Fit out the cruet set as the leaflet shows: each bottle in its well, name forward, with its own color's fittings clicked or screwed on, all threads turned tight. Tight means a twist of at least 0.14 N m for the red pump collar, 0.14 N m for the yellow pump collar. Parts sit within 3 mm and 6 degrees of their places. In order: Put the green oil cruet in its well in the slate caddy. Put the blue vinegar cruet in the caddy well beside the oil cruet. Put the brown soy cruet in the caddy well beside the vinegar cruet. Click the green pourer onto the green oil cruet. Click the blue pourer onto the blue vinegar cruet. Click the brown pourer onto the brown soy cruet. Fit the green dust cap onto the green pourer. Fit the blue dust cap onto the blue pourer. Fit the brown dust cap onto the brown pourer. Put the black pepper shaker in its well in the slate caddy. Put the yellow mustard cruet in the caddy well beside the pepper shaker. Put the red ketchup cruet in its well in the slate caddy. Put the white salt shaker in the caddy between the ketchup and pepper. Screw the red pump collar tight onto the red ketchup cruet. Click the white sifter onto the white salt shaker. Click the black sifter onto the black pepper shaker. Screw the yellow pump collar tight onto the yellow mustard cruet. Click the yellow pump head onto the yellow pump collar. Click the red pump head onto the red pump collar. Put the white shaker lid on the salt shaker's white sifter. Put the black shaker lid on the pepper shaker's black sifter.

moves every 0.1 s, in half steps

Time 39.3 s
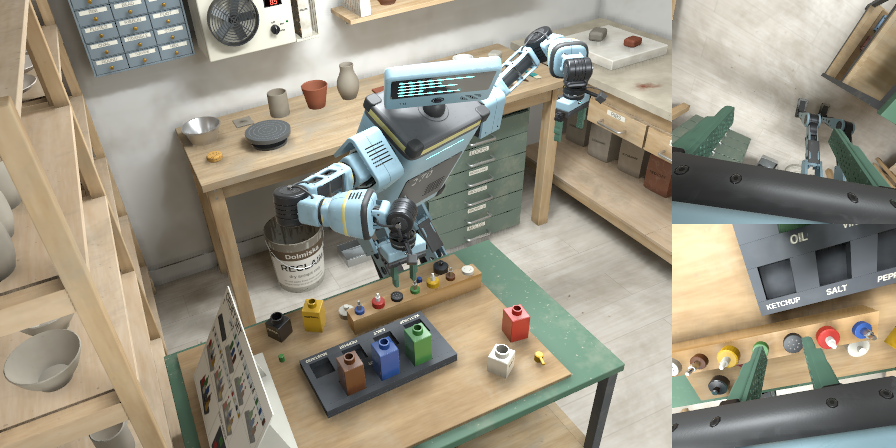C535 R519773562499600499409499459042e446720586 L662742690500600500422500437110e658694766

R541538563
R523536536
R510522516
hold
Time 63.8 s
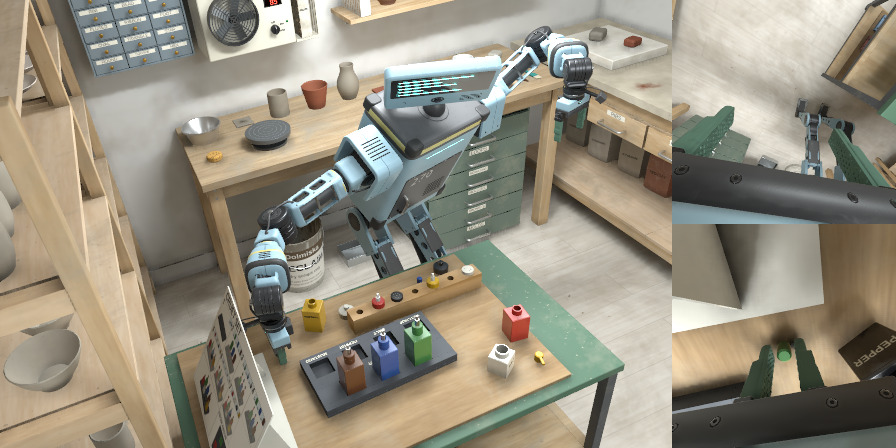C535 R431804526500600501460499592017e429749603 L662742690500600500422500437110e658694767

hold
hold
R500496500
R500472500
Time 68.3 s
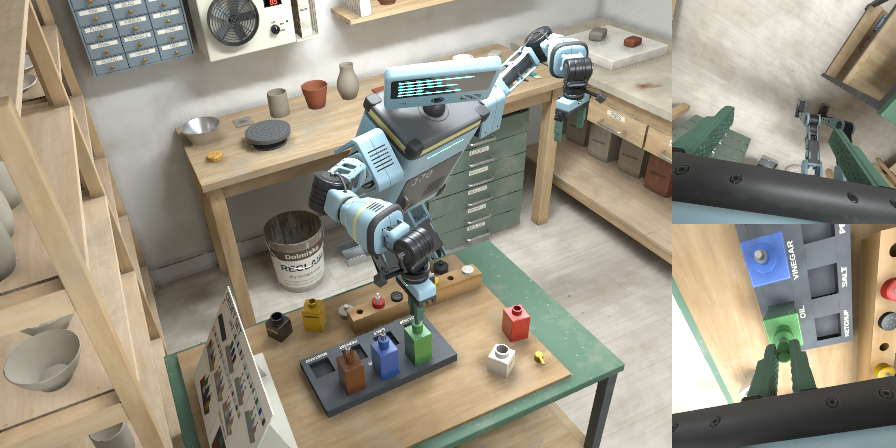C535 R521764517501600500458500591014e472707576 L662742690500600500422500437110e658694767

hold
R500502500
R500508500500500500511
hold
hold
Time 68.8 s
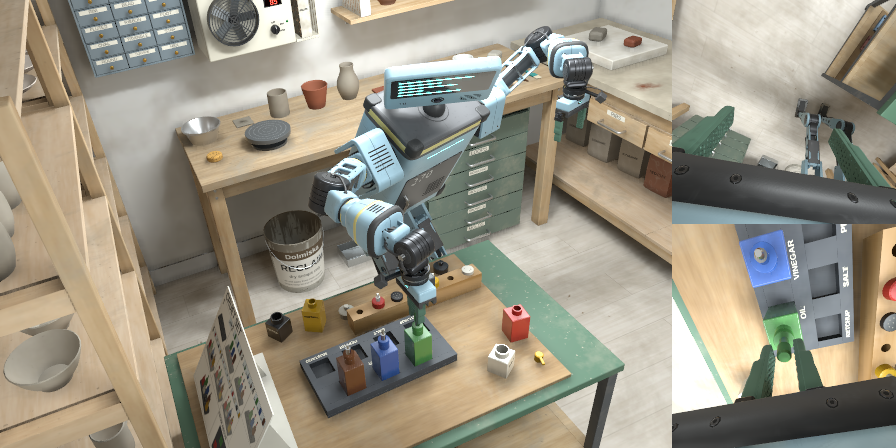C535 R521765517501600500458500591025e472708576 L662742690500600500422500437110e658694767

hold
R500496502500500500505
R500474506500498500500
R502454518500492500500
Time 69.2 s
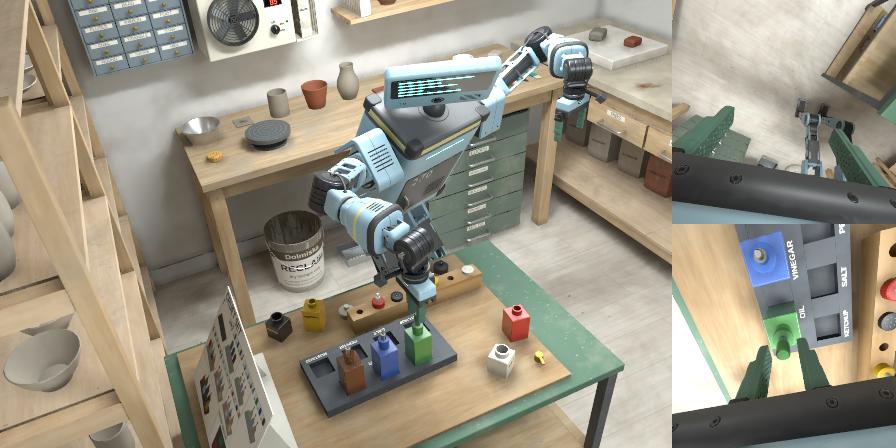C535 R521763518501600500457500590030e471707576 L662742690500600500422500437110e658694767

R507464554500480500500
R511490590500466502500
R510514606500460502500e438516521
R512526610500458500500e444526517
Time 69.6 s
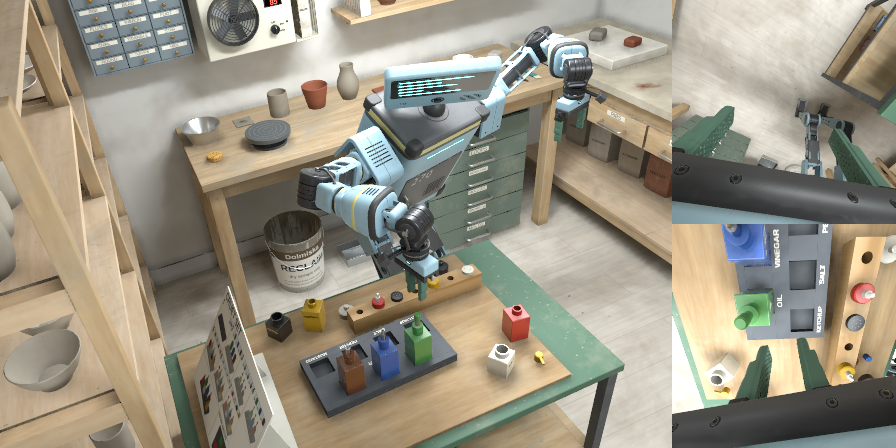C535 R523759534500600499439500579030e462706580 L662742690500600500422500437110e658694767

R512536610502458500500e452528515
R512540608502460500500
R512544606502460500500
R514548604502460500500
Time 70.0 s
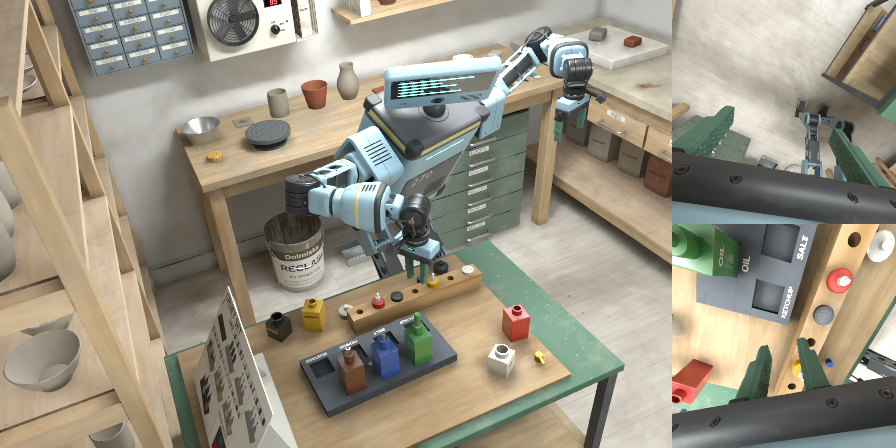C535 R526768558500600499418500557030e453712583 L662742690500600500422500437110e658695766

R512552602500462500500
R512556602500462500500
R510562598502464500500
R510566592502466500500
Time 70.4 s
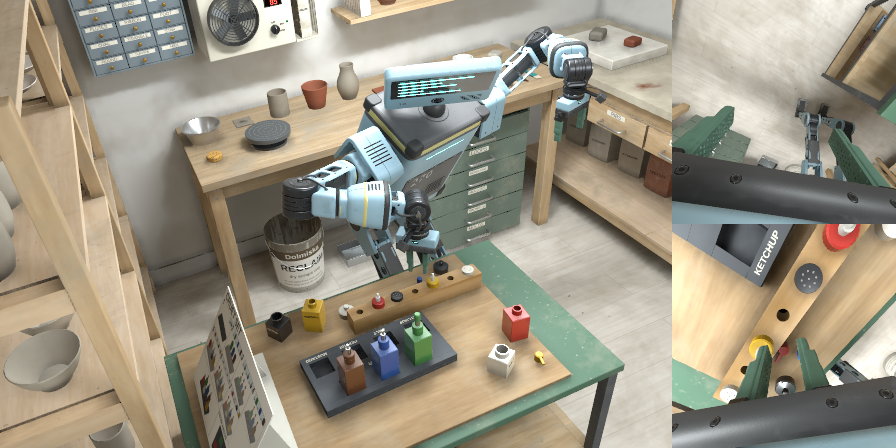C535 R528780579500600499405500532030e452714583 L662742690500600500422500437110e658695766

R511570582502468500500e524512482
R509570570500472500500
R505564546500482500500
R502552524500492500500
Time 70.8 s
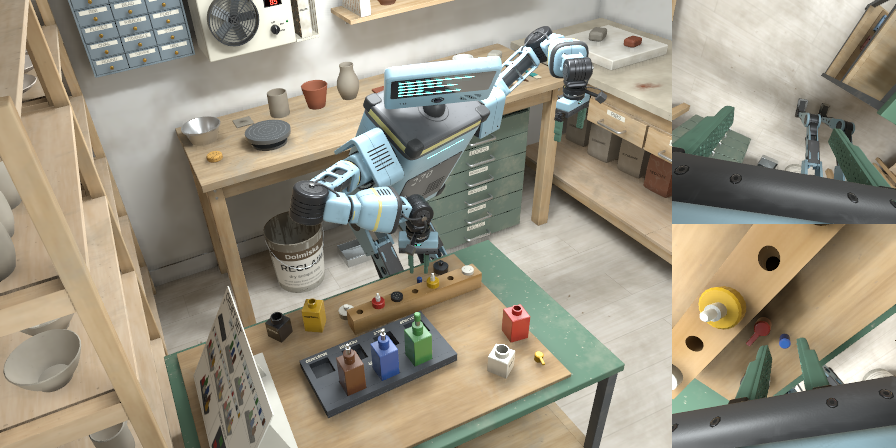C535 R529794594499600499401499512030e458716579 L662742690500600500422500437110e658694766

R500530508
R500510502
hold
hold
hold
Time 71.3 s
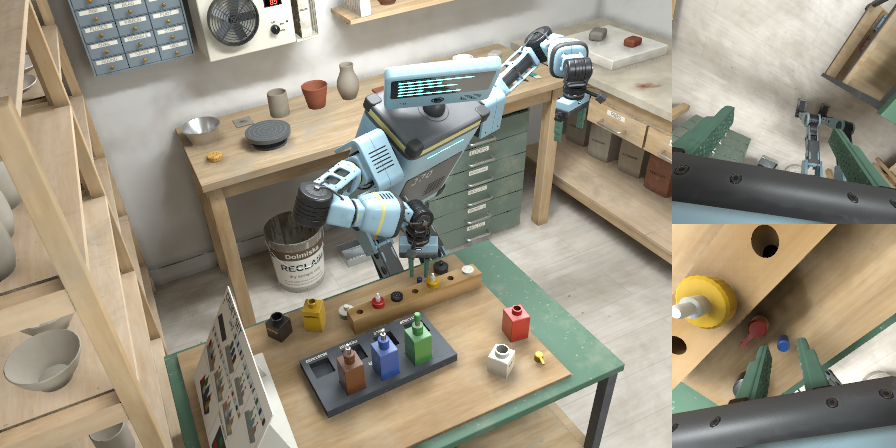C535 R530798595499600499401500512030e460716578 L662742690500600500422500437110e658694767

R502514502502500498500
R502528502
R500532502
R500528502500500500470
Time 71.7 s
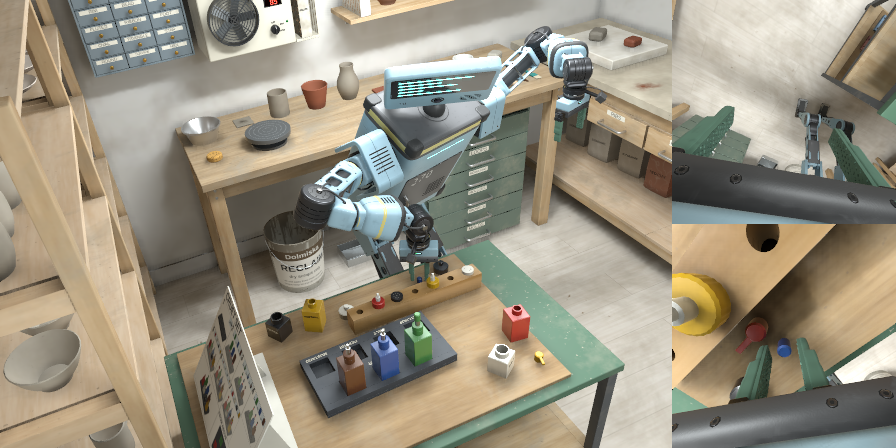C535 R530803596500600500401500512030e461718577 L662742690500600500422500437110e658694767

R500518500
R500506500
hold
R500498500
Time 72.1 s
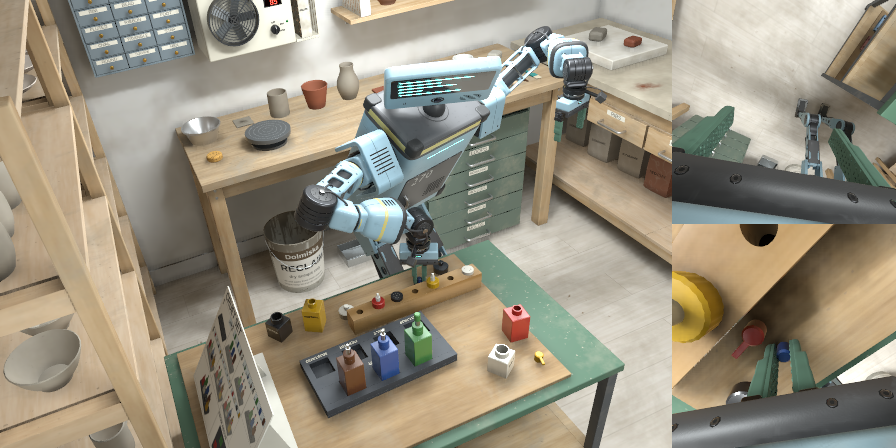C535 R530805596500600500401500512014e462718577 L662742690500600500422500437110e658694767

R500472500
R500442498
R496424488
R488422472
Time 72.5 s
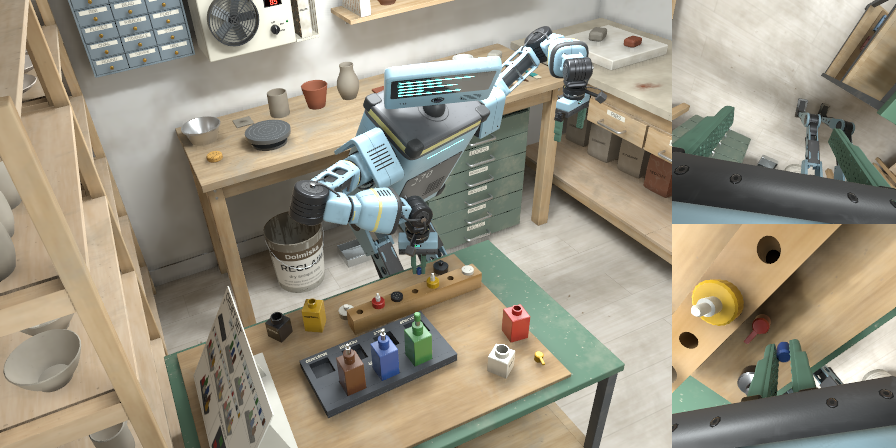C535 R529792594501600500401501512014e458715579 L662742690500600500422500437110e658694767

R479430440e448510527
R469440413502498500500e448526527
R464446399
R462448395
